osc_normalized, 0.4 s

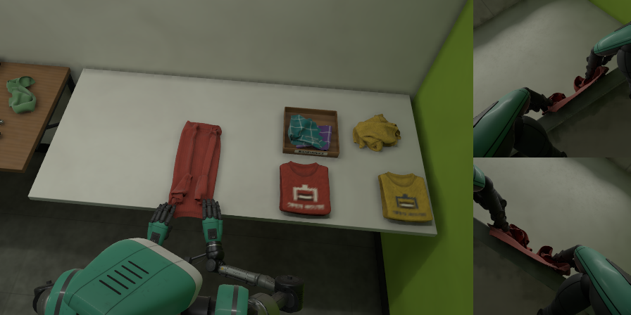R 544 -60 778, 86 19 -47, 46 10 88, 96, tips 15 -8 124, 21 103 125, 4 103 125, -13 103 122, -28 101 104. L 513 78 771, 88 -20 -43, -41 10 -91, 90, tips 15 8 124, 21 -99 126, 4 -94 126, -13 -103 122, -28 -102 104. Base. Camera -201 -216 2262, 57 4 -82, 10 -100 2

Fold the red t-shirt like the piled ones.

[-0.071, -0.016, -0.065, 0.012, -0.059, 0.001, -0.99, 0.000, 0.000, 0.000, 0.000, 0.000, 0.000, 0.000, 0.000, 0.000, 0.000, 0.000, 0.000, 0.000, 0.000, 0.000, 0.033, 0.003, -0.041, 0.001, 0.006, 0.000, -0.94, 0.000, 0.000, 0.000, 0.000, 0.000, 0.000, 0.000, -0.043, -0.007, 0.000, 0.000, 0.000, 0.000, 0.000, 0.000, 0.000, 0.000, 0.000]
